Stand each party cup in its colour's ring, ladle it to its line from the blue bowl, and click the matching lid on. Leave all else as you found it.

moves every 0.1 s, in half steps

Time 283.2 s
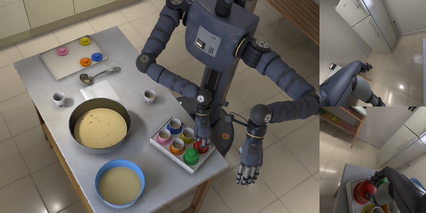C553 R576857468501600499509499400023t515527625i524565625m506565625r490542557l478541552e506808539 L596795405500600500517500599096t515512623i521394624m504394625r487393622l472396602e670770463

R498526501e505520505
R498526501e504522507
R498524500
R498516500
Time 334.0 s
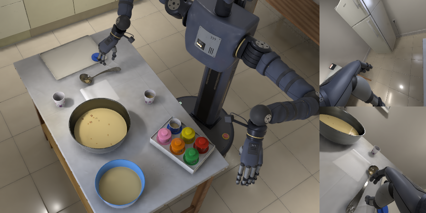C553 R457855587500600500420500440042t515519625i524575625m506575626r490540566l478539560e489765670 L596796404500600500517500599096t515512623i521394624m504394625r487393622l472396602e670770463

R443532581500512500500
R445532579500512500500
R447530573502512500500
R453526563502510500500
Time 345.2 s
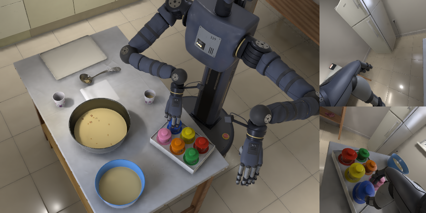C553 R545853494500600500488500401041t515518625i524575625m506575626r490541564l479539559e486824568 L596796404500600500517500599096t515512623i521394624m504394625r487393622l472396602e670770463

R495444503t500494500i500506500m500506500
R485444509t500486500i500515500m500514500r500499501
R473452518t500478500i500522500m500522500
R455462530500502500500t500476499i500525499m500526500e462476528
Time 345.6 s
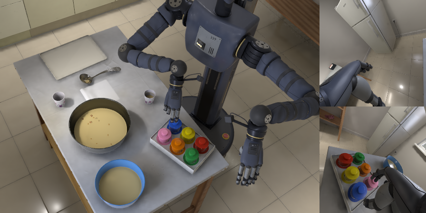C553 R542842496500600500488500401067t515506625i524588626m506588626r490540566l479539560e483819567 L596796404500600500517500599096t515512623i521394624m504394625r487393622l472396602e670770463

R438470540t500482498
R426472548
R421472550
R421472552500502500500
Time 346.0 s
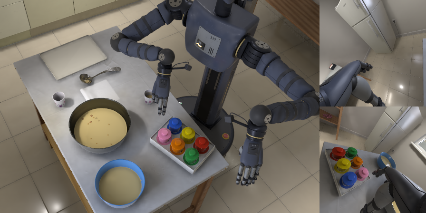C553 R526835506500600500487500401096t515489623i524605624m506606626r490540566l479539560e472815582 L596796404500600500517500599096t515512623i521394624m504394625r487393622l472396602e670771463

R426474549
R435478544
R448482534
R466488522
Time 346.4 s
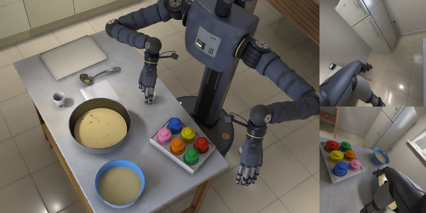C553 R512830516500600499486499401096t515488623i524605624m506607626r490540566l479539560e466810599 L596796404500600500517500599096t515512623i521394624m504394625r487393622l472396602e670771463

R481494512
R493496504
hold
R500500500
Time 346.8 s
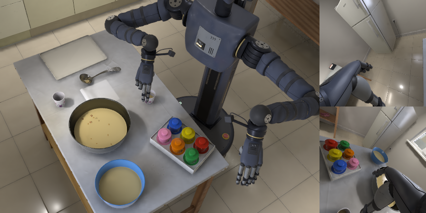C553 R510829518500600500486500401096t515488623i524605624m506607626r490540566l479539560e465809602 L596796404500600500517500599096t515512623i521394624m504394625r487393622l472396602e670771463

hold
hold
hold
hold
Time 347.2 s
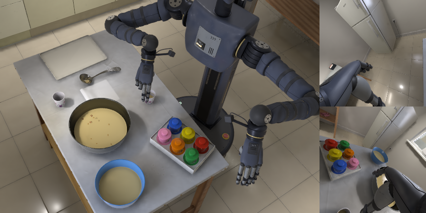C553 R510829518500600500486500401096t515488623i524605624m506607626r490540566l479539560e465809602 L596796404500600500517500599096t515512623i521394624m504394625r487393622l472396602e670771463

hold
hold
hold
hold
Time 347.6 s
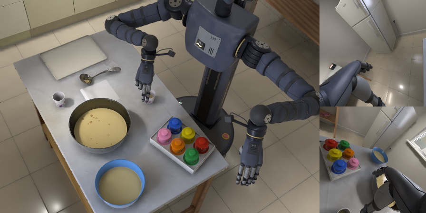C553 R510829518500600500486500401096t515488623i524605624m506607626r490540566l479539560e465809602 L596796404500600500517500599096t515512623i521394624m504394625r487393622l472396602e670771463

hold
hold
hold
hold
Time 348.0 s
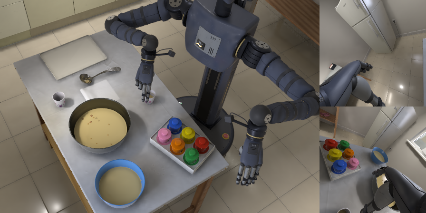C553 R510829518500600500486500401096t515488623i524605624m506607626r490540566l479539560e465809602 L596796404500600500517500599096t515512623i521394624m504394625r487393622l472396602e670771463

hold
hold
hold
hold
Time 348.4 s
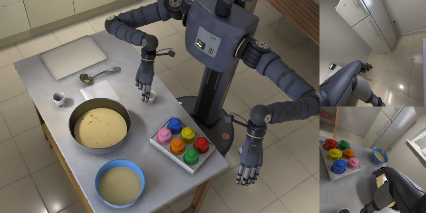C553 R510829518500600500486500401096t515488623i524605624m506607626r490540566l479539560e465809602 L596796404500600500517500599096t515512623i521394624m504394625r487393622l472396602e670771463

done
